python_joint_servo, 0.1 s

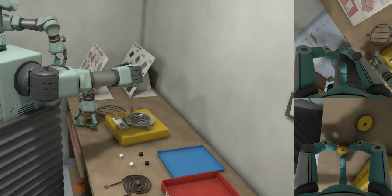R joints 87 23 -112 111 -125 83 -64, 420 -77 10, 0 0 -100, 64 -77 0, 33, tips 0 -25 133, 21 12 133, -21 12 132. L joints 105 44 -95 107 -123 102 -14, 536 217 238, 26 0 -97, 68 -71 18, 10, tips 0 -1 147, 16 -9 108, -17 -9 108. Torso joints 358. Base. Camera -585 -945 756, 81 44 -40, 50 -86 8
right.servo_j([1.515, 0.405, -1.953, 1.929, -2.190, 1.440, -1.109])
right.gripper.move(0.033)
right.move_thumb(0.000, -0.025, 0.133)
right.move_index(0.021, 0.012, 0.133)
right.move_middle(-0.021, 0.012, 0.132)
left.servo_j([1.838, 0.768, -1.666, 1.859, -2.149, 1.784, -0.246])
left.gripper.move(0.010)
left.move_thumb(0.000, -0.001, 0.147)
left.move_index(0.016, -0.009, 0.108)
left.move_middle(-0.017, -0.009, 0.108)
torso.move(0.358)
base.move(0.000, 0.000, 0.000)

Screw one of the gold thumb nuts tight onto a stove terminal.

right.servo_j([1.500, 0.402, -1.960, 1.921, -2.204, 1.431, -1.102])
right.gripper.move(0.032)
right.move_thumb(0.000, -0.024, 0.133)
right.move_middle(-0.021, 0.011, 0.132)
left.move_index(0.016, -0.010, 0.109)
